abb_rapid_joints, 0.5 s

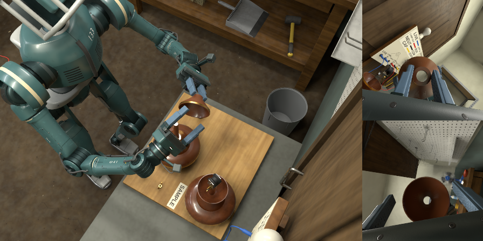R joints 44 8 -17 86 -73 50 14, 575 2 340, 26 91 32, 37 21 -91, 110. L joints 30 26 -21 115 -111 18 22, 542 82 345, 64 -66 39, -71 -32 63, 34. Torso joints 406. Camera 856 -452 1365, -27 37 -89, 82 57 0
T_ROB_R: MoveAbsJ [44.2,8.2,-16.9,85.7,-73.2,50.4,14.1], vmax, fine, tool0;
T_ROB_R: g_MoveTo 110.0;
T_ROB_L: MoveAbsJ [30.2,25.7,-20.9,114.8,-111.3,18.0,22.0], vmax, fine, tool0;
T_ROB_L: g_MoveTo 34.3;
Set_torso [406.1];

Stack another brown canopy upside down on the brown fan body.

T_ROB_R: MoveAbsJ [43.3,6.4,-20.8,89.1,-77.2,45.4,16.9], vmax, fine, tool0;
T_ROB_L: MoveAbsJ [30.2,25.6,-20.9,114.7,-111.4,18.0,22.1], vmax, fine, tool0;
T_ROB_L: g_MoveTo 25.7;
